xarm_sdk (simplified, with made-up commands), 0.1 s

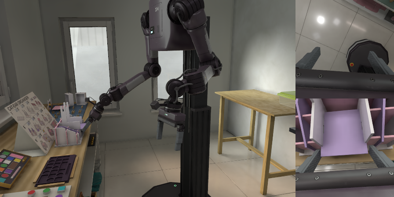R 515 -245 800, 64 -11 -76, -17 -99 0, 110. L 245 371 903, 17 3 -99, 17 -99 0, 110. Base. Camera 578 1069 1251, -33 -92 -22, -94 35 -3
right.set_servo_cartesian([515.4, -244.9, 800.2, 179.9, -40.3, -9.5])
right.set_gripper_position(850)
left.set_servo_cartesian([245.3, 370.5, 902.5, -179.9, -9.8, 9.9])
left.set_gripper_position(850)
base.move(0.0, 0.0, 0.0)

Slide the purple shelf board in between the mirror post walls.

right.set_servo_cartesian([504.8, -241.9, 801.4, 179.9, -40.3, -9.5])
left.set_servo_cartesian([244.9, 370.7, 902.5, -179.9, -9.8, 9.9])
base.move(0.0, -0.1, 0.0)
